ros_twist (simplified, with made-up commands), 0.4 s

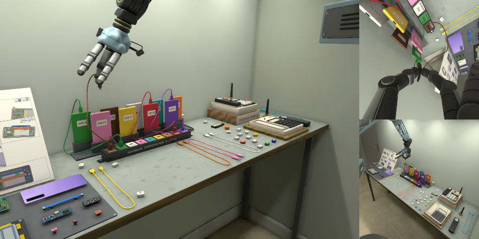R 544 783 1107, -1 45 -90, -100 7 5, 1, tips 0 -11 175, 30 124 158, 0 13 178, -30 126 155. Base. Camera -398 589 1231, 95 -9 -29, -9 -100 0

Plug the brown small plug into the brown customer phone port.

twist: {linear: {x: 0.147, y: -0.047, z: -0.140}, angular: {x: 0.00, y: 0.00, z: 0.00}}
gripper: {position: 0.000}
thumb: {thumb_x: 0.000, thumb_y: 0.000, thumb_z: 0.000}
index: {index_x: 0.000, index_y: 0.000, index_z: 0.000}
middle: {middle_x: 0.000, middle_y: 0.000, middle_z: 0.000}
ring: {ring_x: 0.000, ring_y: 0.000, ring_z: 0.000}
cmd_vel: {linear: {x: 0.000, y: 0.000}, angular: {z: 0.000}}
